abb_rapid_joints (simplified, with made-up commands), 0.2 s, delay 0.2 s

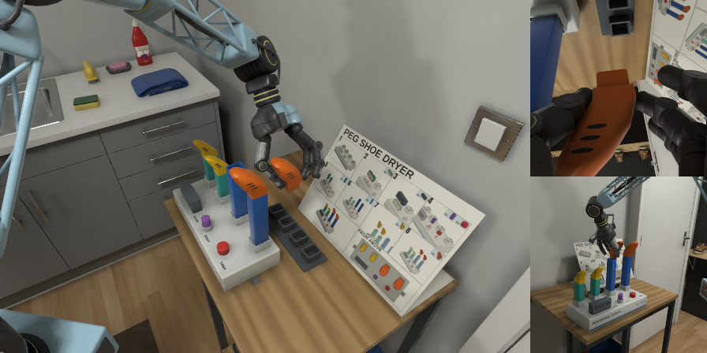R joints 22 29 -5 98 -30 67 48, 569 -399 254, -38 -36 -85, 53 -84 12, 36, tips 0 -34 176, 30 47 178, 0 25 178, -30 46 178. Torso joints 479. Base. Camera -33 -448 753, 75 15 -64, 17 -99 -3
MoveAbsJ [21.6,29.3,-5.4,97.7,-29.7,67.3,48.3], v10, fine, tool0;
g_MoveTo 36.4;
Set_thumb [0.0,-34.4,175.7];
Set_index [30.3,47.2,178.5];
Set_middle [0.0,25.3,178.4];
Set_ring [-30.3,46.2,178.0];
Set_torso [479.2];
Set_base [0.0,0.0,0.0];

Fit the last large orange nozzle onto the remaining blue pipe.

MoveAbsJ [21.0,28.8,-5.2,97.5,-29.3,68.6,48.3], v20, fine, tool0;
g_MoveTo 21.7;
Set_thumb [0.0,-20.6,172.2];
Set_index [30.3,46.8,178.5];
Set_middle [0.0,4.7,170.7];
Set_ring [-30.3,46.2,178.5];
